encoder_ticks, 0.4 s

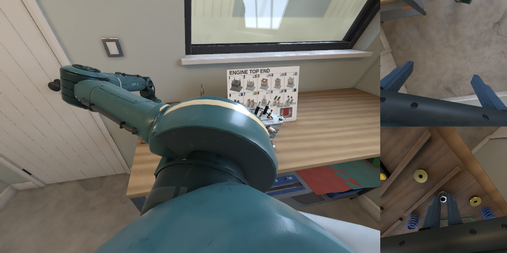R joints 99 12 111 80 -105 -62 11, 374 -619 28, -2 -13 -99, 99 -14 0, 13. L joints 114 18 -99 80 -68 92 -119, 488 53 224, 0 0 -100, 0 100 0, 110. Torso joints 368. Base. Head -77 40. Camera 48 -83 456, 17 -75 -64, -98 -22 0
3180,2182,3311,2961,850,1344,2174,13,3342,2252,921,2961,1280,3100,694,110,368,0,0,2048,1167,2502

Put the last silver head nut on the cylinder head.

3190,2177,3300,2966,844,1333,2174,0,3343,2253,921,2962,1280,3100,695,110,368,0,0,2048,1169,2502
